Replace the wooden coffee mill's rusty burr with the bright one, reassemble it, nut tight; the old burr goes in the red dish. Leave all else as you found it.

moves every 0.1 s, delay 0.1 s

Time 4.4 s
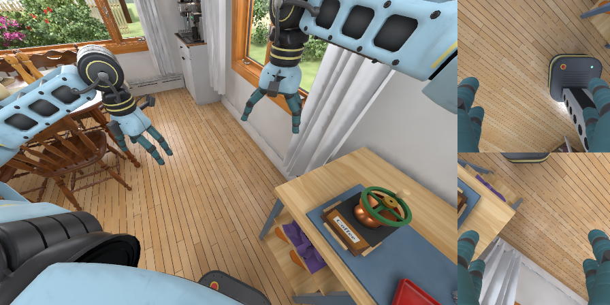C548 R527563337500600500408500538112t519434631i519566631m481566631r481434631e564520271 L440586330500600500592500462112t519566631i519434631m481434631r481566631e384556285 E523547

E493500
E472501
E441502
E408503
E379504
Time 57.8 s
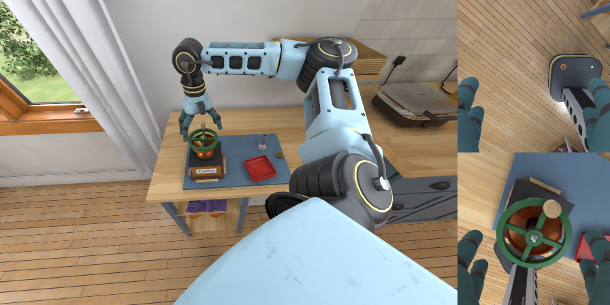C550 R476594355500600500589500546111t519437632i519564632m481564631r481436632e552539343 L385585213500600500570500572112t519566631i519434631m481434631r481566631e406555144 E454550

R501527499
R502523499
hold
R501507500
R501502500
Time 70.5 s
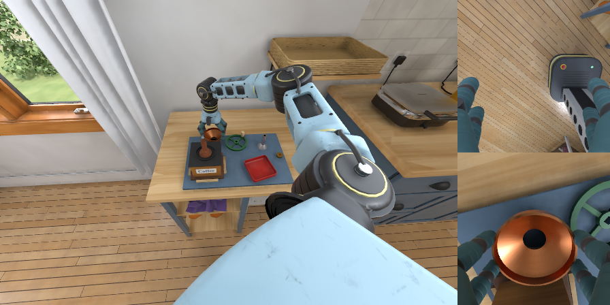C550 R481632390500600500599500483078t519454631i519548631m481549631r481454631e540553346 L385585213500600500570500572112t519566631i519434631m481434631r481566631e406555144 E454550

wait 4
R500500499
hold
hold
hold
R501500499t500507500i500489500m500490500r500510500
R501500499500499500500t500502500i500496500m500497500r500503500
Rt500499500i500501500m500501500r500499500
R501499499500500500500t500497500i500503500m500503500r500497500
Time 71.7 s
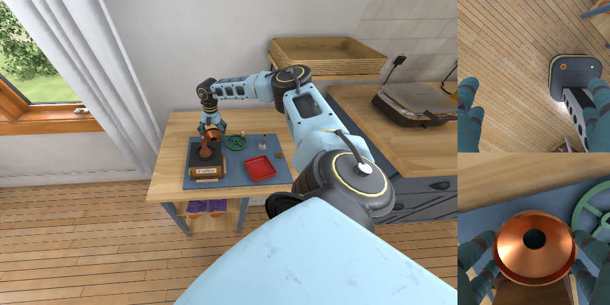C550 R481632390500600500599500484079t519453631i519548631m481549631r481454631e540553346 L385585213500600500570500572112t519566631i519434631m481434631r481566631e406555144 E454550

R501492499t500495500i500505500m500505500r500495500
R501483498t500491500i500508500m500508500r500491500
R500467493500497500500t500493500i500505500m500506500r500493500
R499455485500493500500t499497500i500502500m500501500
R499448474500487500500
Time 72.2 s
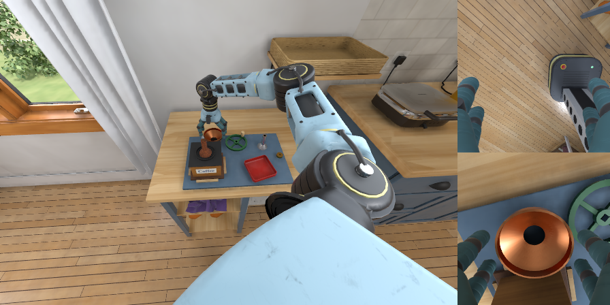C550 R481627389500600500599500484095t519445631i519555631m481556631r481446632e541552346 L385585213500600500570500572112t519566631i519434631m481434631r481566631e406555144 E454550

R499447464500483500500
R498448456500479500500
R497450452500477500500
R497454448499477500500e515484495
R497458445499477500500
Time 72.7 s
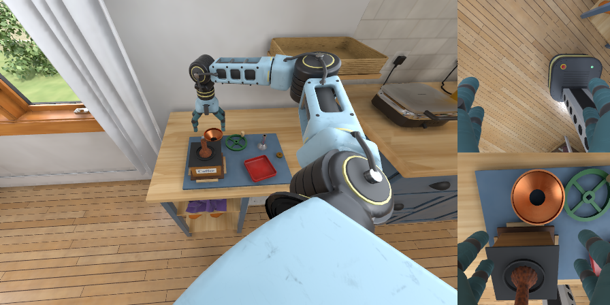C550 R480609377500600501600500504094t518445631i519555631m481555631r481445631e550545344 L385585213500600500570500572112t519566631i519434631m481434631r481566631e406555144 E454550

R497465443499479499500
R497474444499482499500
R498490456499487499500
R499504470499491500500
R500509483
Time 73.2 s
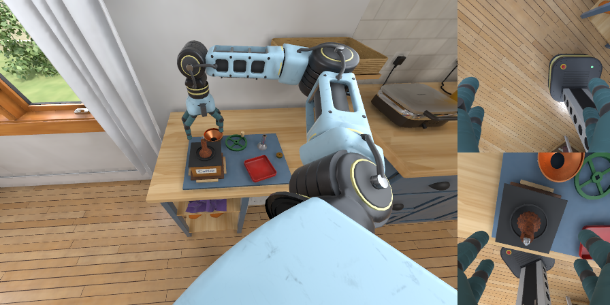C550 R478594355500600501594500534094t518445631i519555631m481555631r481445631e554541343 L385585213500600500570500572112t519566631i519434631m481434631r481566631e406555144 E454550

hold
R501503497499499500500
hold
hold
hold
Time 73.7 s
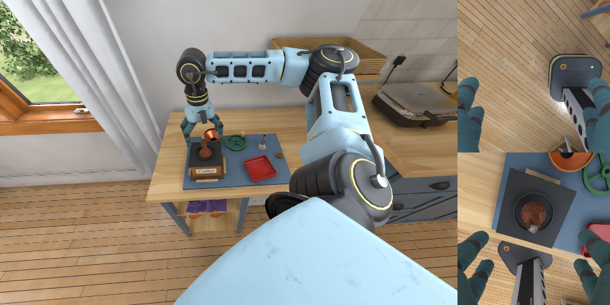C550 R478597350500600500592500538094t518445631i519555631m481555631r481445631e554542343 L385585213500600500570500572112t519566631i519434631m481434631r481566631e406555144 E454550

R501506499t500513501i500489500m500489500r500511500
R501512499i500488500
R501518499t500512500i500489500m500489500r500511500
R501521500t500511500i500489500m500489500r500510500
R501521500t500511500i500489500m500489500r500511500
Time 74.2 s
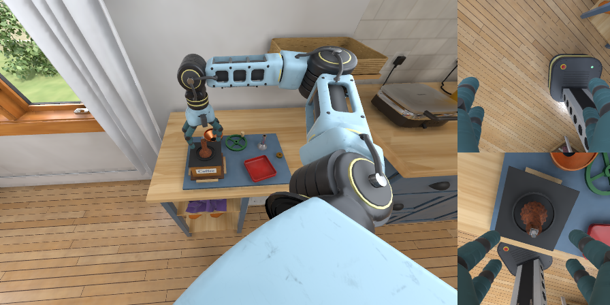C550 R478601350500600500592500538070t518458631i519544631m481544631r481455632e554543343 L385585213500600500570500572112t519566631i519434631m481434631r481566631e406555144 E454550

R501520500t500512500i500489500m500489500r500511500
R501517499t500512500i500488500m500489500r500511500
R501515499t500505500i500488500m500488500r500512500
R501512499t500505500i500495500m500495500r500506500
R501510499i500494499m500494499r500506499
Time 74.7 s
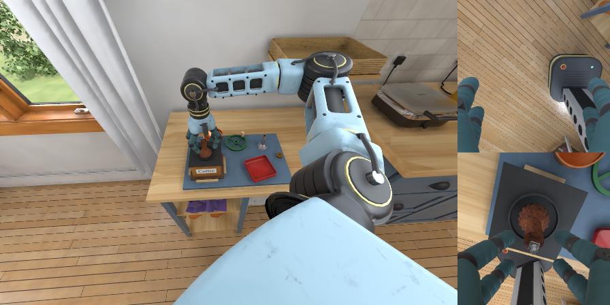C550 R478608350500600500592500538039t518473632i519528632m481529632r481471632e554545343 L385585213500600500570500572112t519566631i519434631m481434631r481566631e406555144 E454550

Rt500505499i500495499m500495499r500505499
Rt500507498i500490498m500490498r500510498
R501500500t500500499i500499500m500498500r500502500
Rt500498500
Rt500497501m500503501
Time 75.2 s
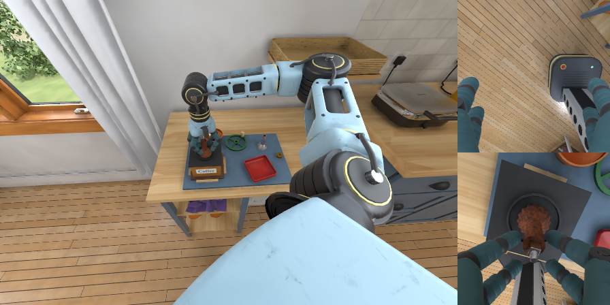C550 R478610350500600500592500538027t518478630i519521630m481521630r481478631e554546343 L385585213500600500570500572112t519566631i519434631m481434631r481566631e406555144 E454550

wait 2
Rt500505500i500496500m500495500r500505500
hold
Rt500505500i500496500m500495500r500505500
Rt500505500i500496500m500495500r500505500
Rt500505500i500496500m500495500r500505500
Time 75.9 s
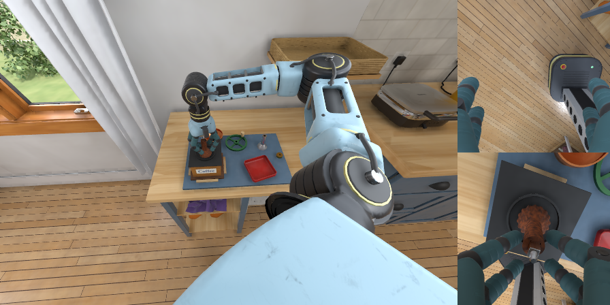C550 R478610350500600500592500538023t518481631i519520631m481519631r481481631e554546343 L385585213500600500570500572112t519566631i519434631m481434631r481566631e406555144 E454550

Rt500505500i500496500m500495500r500505500
Rt500499500i500496500m500495500r500505500
Rt500499500i500501500m500495500r500505500
Rm500495500r500505500
Ri500501500m500495500r500505500
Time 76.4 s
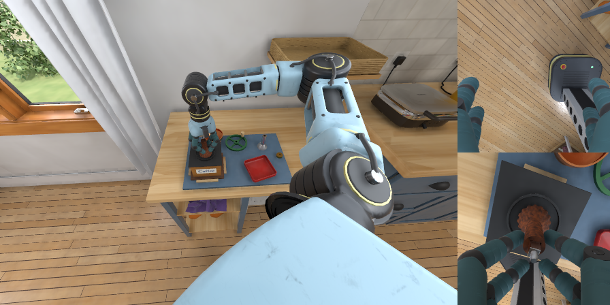C550 R478610350500600500592500538018t518483631i519517631m481512631r481488631e554546343 L385585213500600500570500572112t519566631i519434631m481434631r481566631e406555144 E454550

Rm500495500r500505500
Rm500495500r500505500
Rt500504499i500495499m500496499r500503499
Rt500509497i500487496m500490495r500510495
Rt500513494i500481492m500483490r500517490
Rt500514495i500480492m500482490r500518490
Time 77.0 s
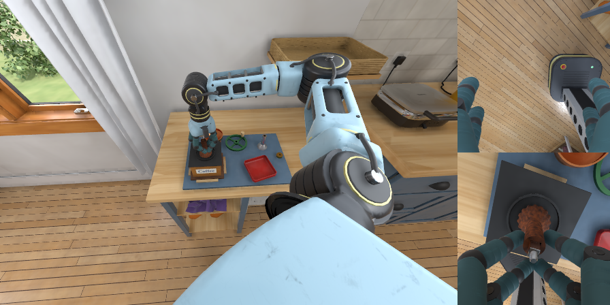C550 R478610350500600500592500538016t518485631i519517631m481506631r481494631e554546343 L385585213500600500570500572112t519566631i519434631m481434631r481566631e406555144 E454550

R501498499t500513495
R501490499i500481492
R501480499
R501466500e500488498
R501455499
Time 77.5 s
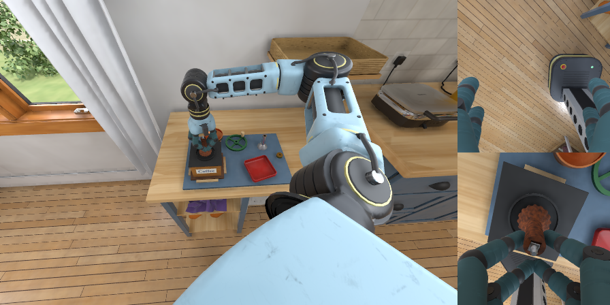C550 R478607350500600500592500538014t518486631i519516631m481505630r481495630e554545343 L385585213500600500570500572112t519566631i519434631m481434631r481566631e406555144 E454550

R501446500
R502443499
R504445499
R509452499
R522469498500501499500
